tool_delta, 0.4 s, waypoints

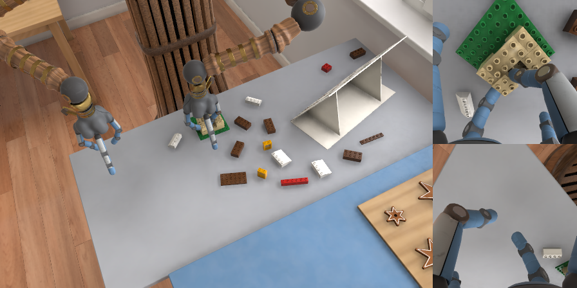R -514 1074 813, 0 100 0, 93 0 38, 41, tips 0 -30 179, 146 0 157, 0 30 179, -146 0 157. L -158 1148 936, -1 100 0, 93 1 38, 25, tips 0 22 178, 115 0 177, 0 -23 177, -116 0 177. Base. Camera 1197, -8 81 59, 100 9 0

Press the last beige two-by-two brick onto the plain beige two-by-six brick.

R500500500500500500501t500501500i500500499m500500500r499500499 L500501512500500500485t500486493i500500500m500519490r499500500 B500500500
